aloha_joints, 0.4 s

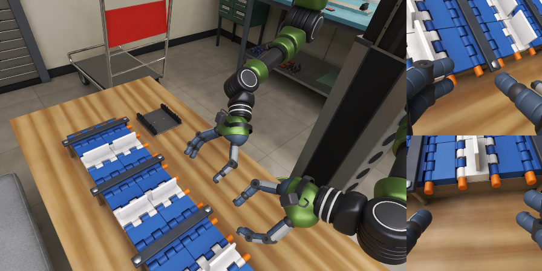R joints -26 -5 87 55 -40 50, 537 41 92, 75 21 -63, 26 -96 0, 88, tips 0 -52 146, 12 56 147, -12 50 147. L joints 25 -4 87 74 -91 34, 533 221 126, 69 -38 -62, -23 -92 31, 40, tips 0 29 146, 12 -28 146, -12 -28 147. Torso joints 813. Base. Camera 741 414 581, -34 -65 -68, -91 40 7
[0.445, -0.066, 1.526, 1.288, -1.581, 0.599, 0.32, 0.000, 0.029, 0.146, 0.012, -0.028, 0.146, -0.012, -0.028, 0.147, -0.446, -0.084, 1.511, 0.956, -0.704, 0.881, 0.70, 0.000, -0.052, 0.146, 0.012, 0.056, 0.147, -0.012, 0.050, 0.147, 0.813, 0.000, 0.000, 0.000]

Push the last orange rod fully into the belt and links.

[0.443, -0.064, 1.523, 1.288, -1.579, 0.600, 0.32, 0.000, 0.029, 0.146, 0.012, -0.027, 0.146, -0.012, -0.028, 0.147, -0.397, -0.135, 1.630, 0.929, -0.775, 0.907, 0.80, 0.000, -0.060, 0.146, 0.012, 0.060, 0.146, -0.012, 0.058, 0.147, 0.813, -0.001, 0.000, 0.000]
